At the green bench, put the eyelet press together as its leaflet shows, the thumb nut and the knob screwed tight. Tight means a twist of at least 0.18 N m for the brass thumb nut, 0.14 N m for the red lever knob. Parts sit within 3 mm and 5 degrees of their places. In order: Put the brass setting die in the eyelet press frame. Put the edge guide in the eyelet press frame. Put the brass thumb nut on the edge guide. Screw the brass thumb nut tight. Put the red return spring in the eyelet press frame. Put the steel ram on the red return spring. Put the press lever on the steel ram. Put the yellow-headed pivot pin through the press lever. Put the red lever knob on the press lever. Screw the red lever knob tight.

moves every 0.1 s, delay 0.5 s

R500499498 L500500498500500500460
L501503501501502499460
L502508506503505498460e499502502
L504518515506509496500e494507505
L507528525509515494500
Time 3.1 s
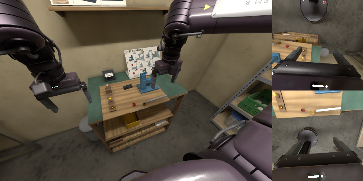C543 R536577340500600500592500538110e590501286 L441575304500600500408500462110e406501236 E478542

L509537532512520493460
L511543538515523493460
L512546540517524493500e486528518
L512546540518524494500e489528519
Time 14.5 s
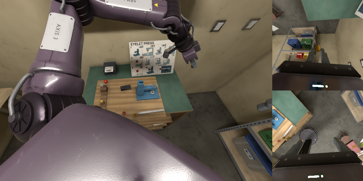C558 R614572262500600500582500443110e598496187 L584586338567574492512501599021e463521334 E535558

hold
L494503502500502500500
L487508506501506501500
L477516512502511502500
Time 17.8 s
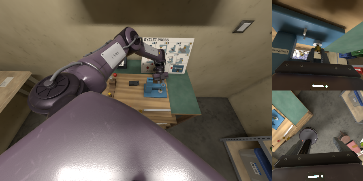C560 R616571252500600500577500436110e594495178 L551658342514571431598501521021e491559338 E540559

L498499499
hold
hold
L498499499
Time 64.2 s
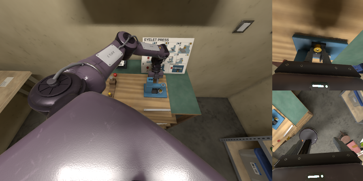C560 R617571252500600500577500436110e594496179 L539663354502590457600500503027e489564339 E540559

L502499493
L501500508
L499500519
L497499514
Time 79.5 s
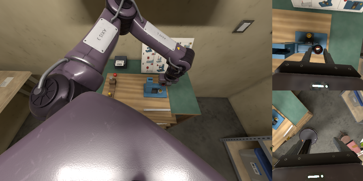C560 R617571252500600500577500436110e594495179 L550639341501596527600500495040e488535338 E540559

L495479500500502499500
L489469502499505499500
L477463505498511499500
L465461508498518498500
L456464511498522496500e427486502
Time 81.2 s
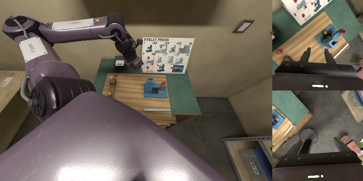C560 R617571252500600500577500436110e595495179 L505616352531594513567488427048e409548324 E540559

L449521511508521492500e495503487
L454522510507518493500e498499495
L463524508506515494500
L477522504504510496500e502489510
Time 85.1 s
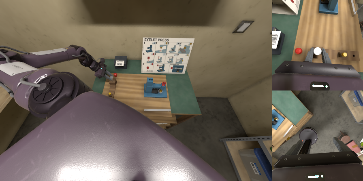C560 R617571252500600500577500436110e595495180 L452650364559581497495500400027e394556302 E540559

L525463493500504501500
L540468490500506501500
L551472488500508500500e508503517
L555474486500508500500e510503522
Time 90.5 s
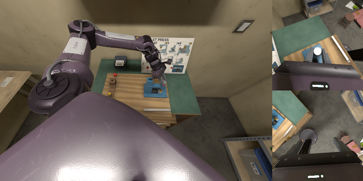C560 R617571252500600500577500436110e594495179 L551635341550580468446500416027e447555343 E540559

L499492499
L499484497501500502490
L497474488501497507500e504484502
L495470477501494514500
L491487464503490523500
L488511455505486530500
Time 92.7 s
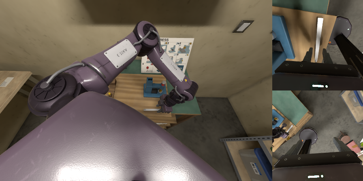C560 R616571252500600500577500436110e594495179 L540662302472596500500500400034e507551329 E540559

L498515501
L499512501
L499508500500500499466
L499505500
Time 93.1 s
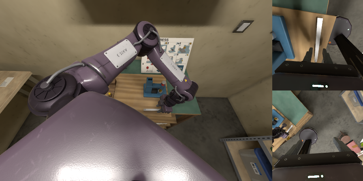C560 R617571252500600500577500436110e594496179 L540662302472596500500500400034e507551329 E540559

L498503500
hold
hold
hold
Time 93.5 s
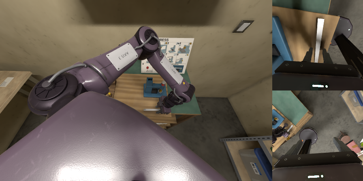C560 R617571252500600500577500436110e594496179 L540668302472596500500500400034e508555328 E540559

hold
hold
hold
hold
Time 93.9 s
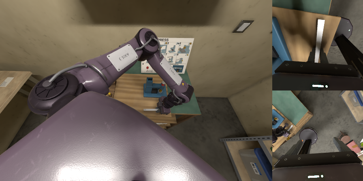C560 R616571252500600500577500436110e594496179 L540670303473596500500500400014e508556328 E540559

L498500500
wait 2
L498493500
L498484500
L499474501502495499500
L500467503504487498500
L501466505506474496500
L501468507508463493500e479485512
L501468508509458492500e480477510
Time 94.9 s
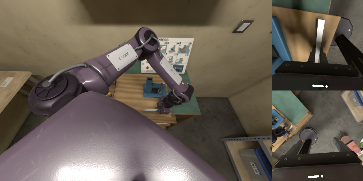C560 R616571252500600500577500436110e594495179 L540668303473596500500500400014e507555329 E540559

L501466508508455492500e477478510
L502466509506454493500e475481510
L501468511504454493500e476482507
L502470513503454492500e474485507
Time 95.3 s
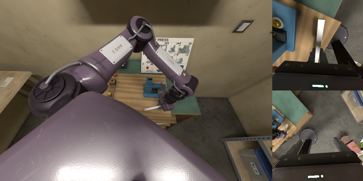C560 R616571252500600500577500436110e594495179 L540654304478597500529506405014e502549333 E540559

L502472516502454492500
L503474520500454493500e473496507
L502477522499454493500e474490504
L503479524497454492500e473492503
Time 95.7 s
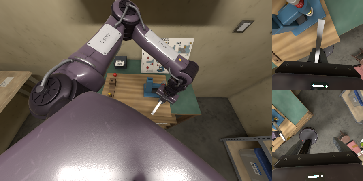C560 R617571252500600500577500436110e594496179 L542640308490600500584508446014e491539338 E540559

L503480527496454492500e472500504
L503481529494454493500e474505504
L503482529493455493500e477506503
L504486530492456493500e478508503
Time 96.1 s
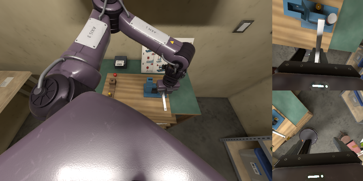C560 R617571252500600500577500436110e594496179 L543629316503600499599497515014e478535341 E540559

L504491529491458493500e482510502
L502499523492466494500e485512502
L501506516494477495500e493511501
L501511508497488497500e498508501
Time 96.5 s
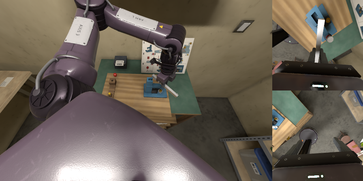C560 R617571252500600500577500436110e594495179 L545621328515599498564491576014e465534343 E540559

L500513502
L499508499
hold
hold
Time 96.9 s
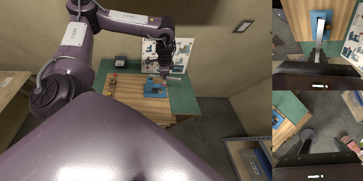C560 R617571252500600500577500436110e594495179 L547619339525597498516498599014e457538344 E540559

hold
hold
hold
L500498498
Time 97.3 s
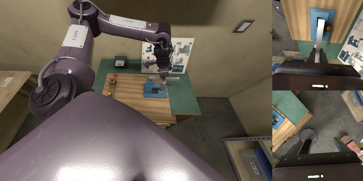C560 R617571252500600500577500436110e594495179 L547624341527596498505500600014e456541344 E540559

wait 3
L499498499500499500500
L499499499
L500501499
L500502499
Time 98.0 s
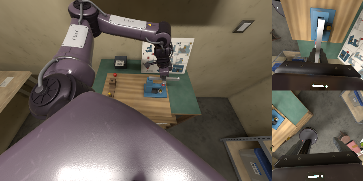C560 R617571252500600500577500436110e594495179 L548624341527596498505500600014e456541344 E540559

L499503499501499500500
L498503499
L498503499
L499503499
L499504499
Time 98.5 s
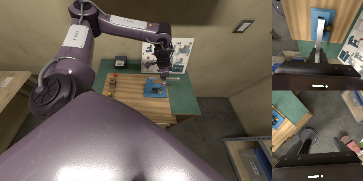C560 R617571252500600500577500436110e594495179 L548624341527596499505500600014e456541344 E540559

L499504499
L499503499
L499503499
L499503499
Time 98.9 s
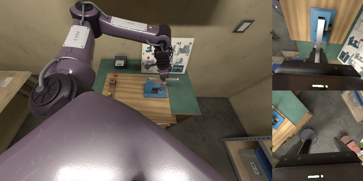C560 R617571252500600500577500436110e594495179 L548626341527596499504499600014e457542344 E540559

L499503499
L498501499
L496500499
hold
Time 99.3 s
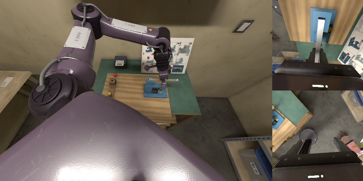C560 R617571252500600500577500436110e594495179 L548629341527596500504499600014e457543344 E540559

hold
hold
L499499499500500500516
hold
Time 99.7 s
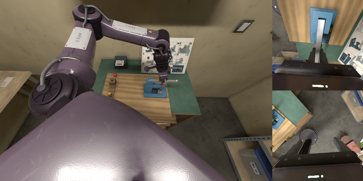C560 R617571252500600500577500436110e594495179 L548631341527596499504500600014e457544344 E540559

hold
hold
hold
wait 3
L498493500
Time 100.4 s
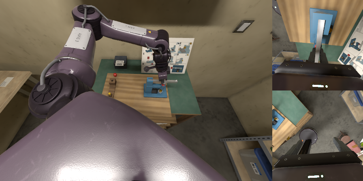C560 R617571252500600500577500436110e594495179 L547631341527596499504500600014e457544344 E540559

L498485500500500499506
L495476499500502499500
L490470498501507499500
L477474497506518496500e470489494
L464481496510529492500
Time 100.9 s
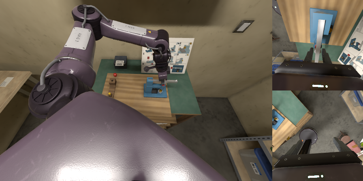C560 R617571252500600500577500436110e594495179 L547631341527596499504500600030e457544345 E540559

L455487496513536490500
L451491496515540490500
L451499496517540490500
L453506496518539490500
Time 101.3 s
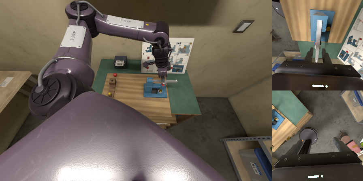C560 R617571252500600500577500436110e594495179 L546623341528596499506499600030e452541344 E540559

L456513495520537490500
L458518495521535490500
L458520496521534490500
L458520496522533490500
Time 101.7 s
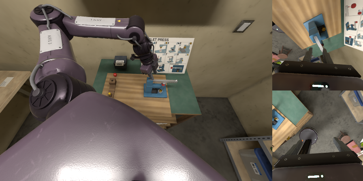C560 R617571252500600500577500436110e594495179 L527615340541591499555477580036e425543335 E540559

L458520496524532490500e477496451
L457521495526532490500e483478459
L456522495528532490500
L455522496530532489500
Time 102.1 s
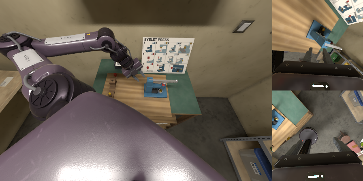C560 R617571252500600500577500436110e595495179 L508620338554584498581449529036e400554314 E540559

L454521496531531488500
L453522495532529489500
L454522495533528489500
L456521496533527489500e502497508
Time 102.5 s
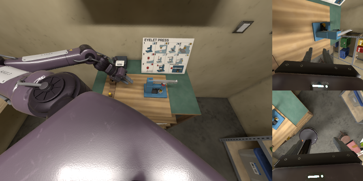C560 R617571252500600500577500436110e595496180 L489630337565576497571437469036e390553292 E540559

L462521496530522490500
L472522496523516492500
L483521497514509496500e504505519
L493517499506504499500e505504519
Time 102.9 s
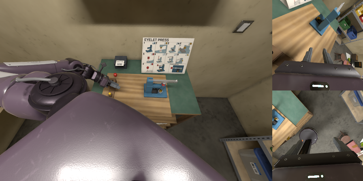C560 R617571252500600500577500436110e595495180 L468640335576565497534456417036e388546283 E540559

L499511498e504502514
L501504498
hold
hold
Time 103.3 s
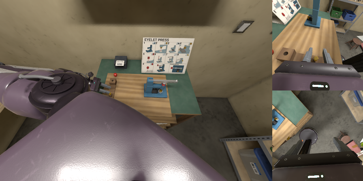C560 R617571252500600500577500436110e595495180 L452650334584554496499495400036e389546287 E540559

hold
hold
hold
L501500499
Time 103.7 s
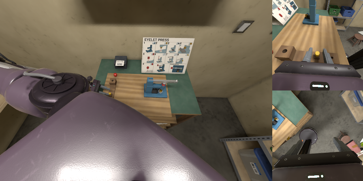C560 R617571252500600500577500436110e595495180 L450655333584554496495500400036e390547293 E540559

hold
hold
hold
L500501498
L500504498
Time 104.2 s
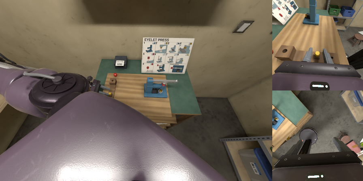C560 R617571252500600500577500436110e595495180 L450655334584554496495500400036e390547293 E540559

L501507499500500499500e503503509
L501509499e504505512
L500508498
L500505498501500500474
L500503498
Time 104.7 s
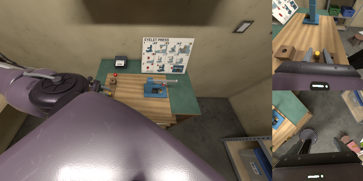C560 R617571252500600500577500436110e595495180 L450655333584554496495500400036e390547293 E540559

L500502498
hold
hold
hold
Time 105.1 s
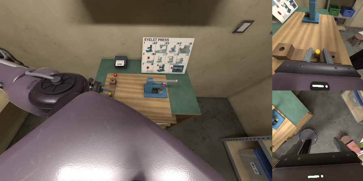C560 R617571252500600500577500436110e595495180 L450659333585553496495500400036e392549297 E540559

hold
L500499499
hold
hold
L500492499
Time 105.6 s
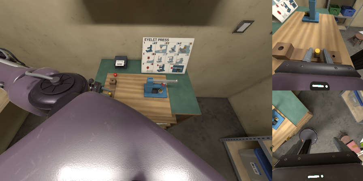C560 R617571252500600500577500436110e595495180 L450660333585553496495500400036e392550298 E540559

L501483499500500500493
L502471499
L506463501498499500500
L521465506487497502500
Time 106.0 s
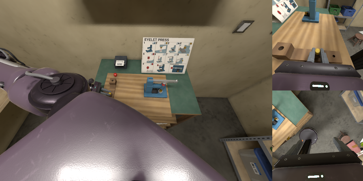C560 R617571252500600500577500436110e595495180 L450660333585553496495500400017e392550298 E540559

L538471513475494505500
L549476519469492507500e505509518
L553480521468491509500e507516526
L554482520469491511500e514520534
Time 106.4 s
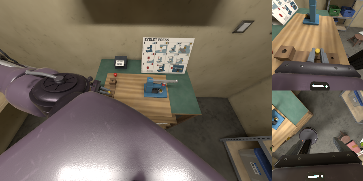C560 R617571252500600500577500436110e595495180 L451653333585553496495500400017e391544294 E540559

L554484520469491512500
L554485520470490513500
L554485519471490515500
L554485520472490516500
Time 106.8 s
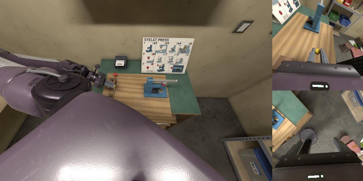C559 R617571253500600500577500436110e595495181 L465640339582556486505468405017e392542296 E540559

L555486521472489517500
L555489521473489519500
L553493519474490519500
L545500511479492517500
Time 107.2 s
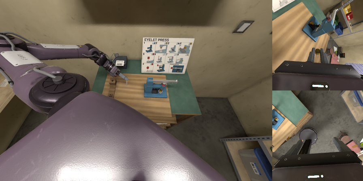C560 R617571252500600500577500436110e595495179 L489634349574559469526431432017e400550313 E540559

L533507502486494513500
L517508493493496507500
L503506487
L497503490
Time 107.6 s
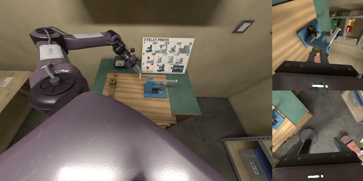C560 R617571252500600500577500436110e595495179 L513628359564561453554421472017e422556333 E540559

L498500496
hold
hold
hold
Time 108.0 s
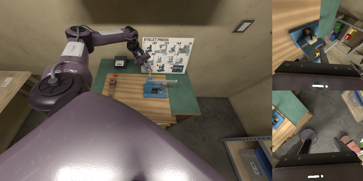C560 R616571252500600500577500436110e593495178 L527630361557561445571430496017e441559341 E540559

hold
L498499497
L498499497
hold
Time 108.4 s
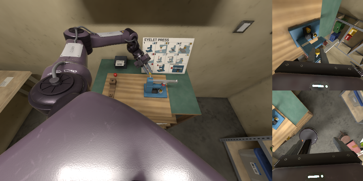C560 R617571252500600500577500436110e595496179 L528631359558561445571429497017e440560341 E540559

hold
hold
hold
L499499498
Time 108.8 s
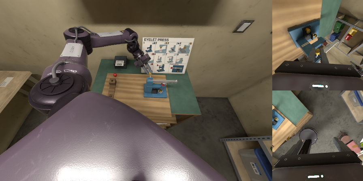C560 R617571252500600500577500436110e594495179 L527631359557561445571430496017e440560341 E540559

L499498496
L499499495
L499499494
L499499494
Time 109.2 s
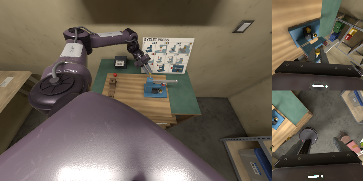C560 R617571252500600500577500436110e594495179 L527631359558561445571429496017e440560341 E540559

L500499493
L500499493499501500500
L499499493
L500499493
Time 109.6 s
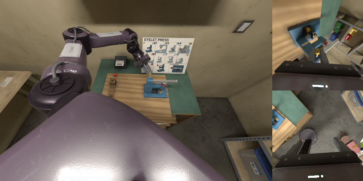C560 R617571252500600500577500436110e594495179 L527631358557561445571429496017e439560341 E540559

L500499492
L499499493
L499499493
L499499493
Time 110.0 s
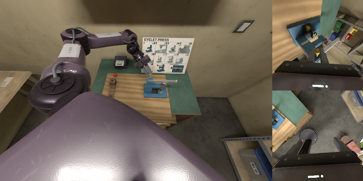C560 R617571252500600500577500436110e594495179 L527631356557560445571430496017e437561340 E540559

L499499493e498497498
L500499493
L500499493
L499500494
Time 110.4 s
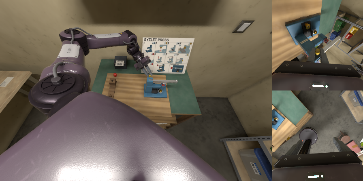C560 R617571252500600500577500436110e594495179 L527631353557560444571430496017e436561340 E540559

L499499495
hold
hold
hold
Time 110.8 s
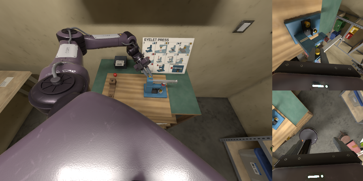C560 R617571252500600500577500436110e594495179 L527631351557560444571429497017e434560339 E540559

L500499498500500500517
hold
hold
hold
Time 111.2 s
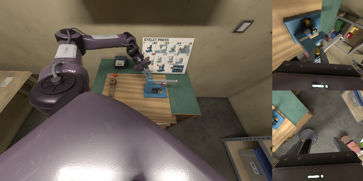C560 R617571252500600500577500436110e594495179 L527631349557560444571430497017e433560339 E540559

hold
hold
hold
hold
L496496503
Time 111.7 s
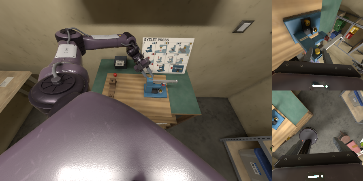C560 R617571252500600500577500436110e594495179 L527631349557560444571430497034e433560339 E540559

L492491509501500500520
L483488515503500501500
L472489520506501503500
L459497523511503507500
L449506523515504510500
L445515523517505512500
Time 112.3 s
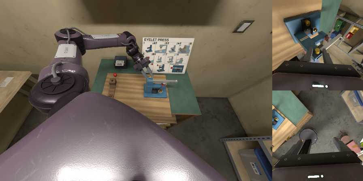C560 R617571252500600500577500436110e594495179 L526630350557560444571430496034e433560339 E540559

L445522522517505513500
L446526522517505513500
L446526523517506513500
L447525523516506513500
